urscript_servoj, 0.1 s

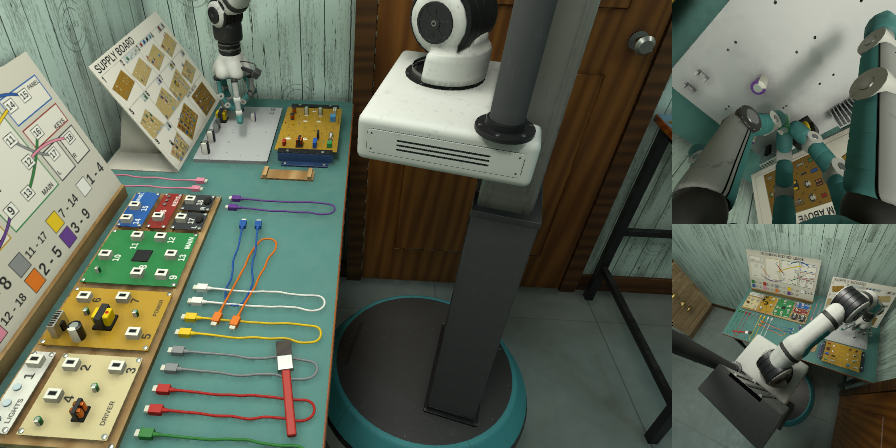R joints 22 60 75 0 45 -37, 652 -243 839, 0 0 -100, 97 26 0, 7, tips 0 -10 146, 102 -33 139, 7 10 146, -7 10 146, -97 -31 142. Torso joints 742. Base. Camera -31 914 1461, 24 -74 -62, -95 -32 1
servoj([0.3905, 1.0465, 1.3130, 0.0004, 0.7777, -0.6503])
rq_move(243)
set_thumb([0.000, -0.010, 0.146])
set_index([0.102, -0.033, 0.139])
set_middle([0.007, 0.010, 0.146])
set_ring([-0.007, 0.010, 0.146])
set_little([-0.097, -0.031, 0.142])
set_torso([0.742])
set_base([0.000, 0.000, 0.0000])

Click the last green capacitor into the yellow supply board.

servoj([0.4073, 0.9952, 1.3691, -0.0004, 0.7740, -0.4746])
rq_move(255)
set_thumb([0.000, 0.010, 0.131])
set_index([0.100, -0.032, 0.140])
set_middle([-0.005, -0.007, 0.133])
set_ring([0.005, -0.006, 0.133])
set_little([-0.100, -0.033, 0.140])
